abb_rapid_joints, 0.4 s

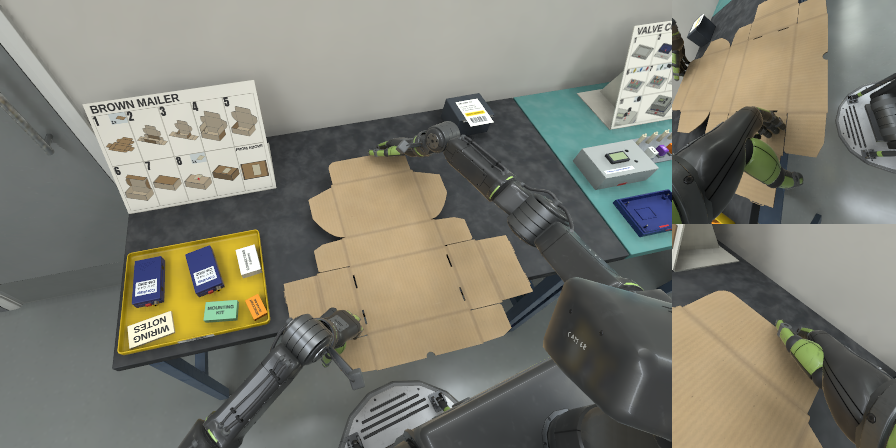R joints 65 20 -48 40 60 -54 8, 710 -197 28, -4 26 -97, 100 9 -2, 0, tips 64 96 80, 23 81 105, 5 84 111, -13 78 106, -32 69 91. L joints 33 55 -51 137 61 -77 2, 300 142 24, -7 17 -98, -40 90 18, 75, tips 15 -2 125, 21 -92 126, 4 -93 126, -12 -93 122, -28 -92 108. Torso joints 418. Base. Camera 109 227 848, 50 -21 -84, -40 -92 -1
T_ROB_R: MoveAbsJ [65.4,19.6,-47.7,40.0,60.4,-53.9,7.7], vmax, fine, tool0;
T_ROB_R: g_MoveTo 0.0;
T_ROB_R: Set_thumb [64.0,95.6,80.1];
T_ROB_R: Set_index [23.0,80.8,105.1];
T_ROB_R: Set_middle [4.8,84.5,111.4];
T_ROB_R: Set_ring [-13.5,78.2,105.8];
T_ROB_R: Set_little [-31.9,68.8,91.0];
T_ROB_L: MoveAbsJ [33.4,54.6,-50.9,136.6,60.7,-76.6,1.7], vmax, fine, tool0;
T_ROB_L: g_MoveTo 75.0;
T_ROB_L: Set_thumb [15.1,-2.3,124.8];
T_ROB_L: Set_index [21.0,-92.0,125.5];
T_ROB_L: Set_middle [4.3,-92.7,125.6];
T_ROB_L: Set_ring [-12.4,-92.6,121.8];
T_ROB_L: Set_little [-27.6,-92.4,108.1];
Set_torso [417.6];
Set_base [0.0,0.0,0.0];

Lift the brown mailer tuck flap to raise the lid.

T_ROB_R: Set_thumb [64.2,95.9,79.5];
T_ROB_R: Set_index [23.1,80.8,105.1];
T_ROB_R: Set_middle [4.8,84.3,111.3];
T_ROB_R: Set_ring [-13.5,78.1,105.8];
T_ROB_R: Set_little [-32.0,68.8,90.9];
T_ROB_L: MoveAbsJ [35.7,55.7,-46.3,132.7,63.9,-74.9,3.6], vmax, fine, tool0;
T_ROB_L: g_MoveTo 74.9;
T_ROB_L: Set_thumb [15.2,-2.1,124.8];
T_ROB_L: Set_index [21.0,-92.2,125.5];
T_ROB_L: Set_middle [4.3,-92.3,125.7];
T_ROB_L: Set_ring [-12.5,-92.4,121.8];
T_ROB_L: Set_little [-27.7,-94.3,107.3];
